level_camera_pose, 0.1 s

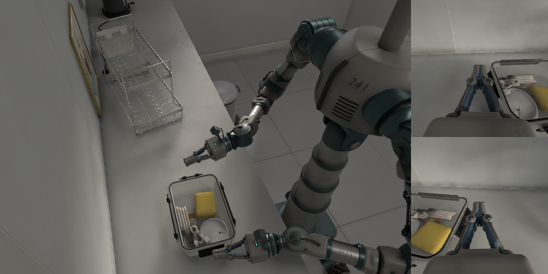R -62 870 653, -90 14 -42, -43 -1 90, 0. L 33 867 324, -98 12 -14, -15 0 99, 0. Base. Camera 1778, 0 75 66, 100 0 0
R484718413410514458457499590000 L508717331402512486485500599000 B500500500

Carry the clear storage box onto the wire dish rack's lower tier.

R485719413410514459458499591000 L508718331402513486486499599000
